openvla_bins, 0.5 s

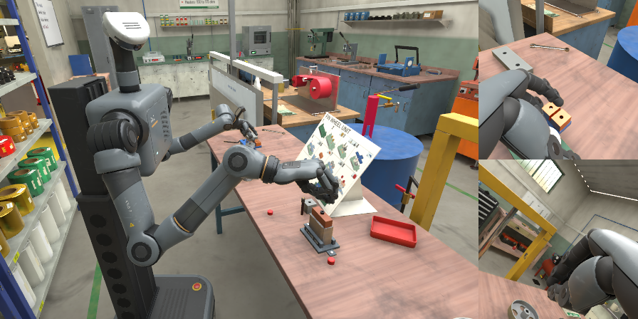R 206 85 646, 64 74 20, 73 -51 -45, 0, tips 17 41 123, 24 52 125, 6 50 124, -13 41 61. L 74 -120 1457, 63 76 19, -14 35 -93, 44, tips 17 -6 124, 27 -88 125, 6 -44 75, -13 -40 67. Base. Camera 1485, -3 -90 -44

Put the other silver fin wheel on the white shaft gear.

128 128 128 128 128 128 0 128 128 128 128 128 128 128 128 128 128 128 128 145 138 93 130 188 159 118 128 128 128 128 128 128 128 128 128 128 128 128 128 128 128
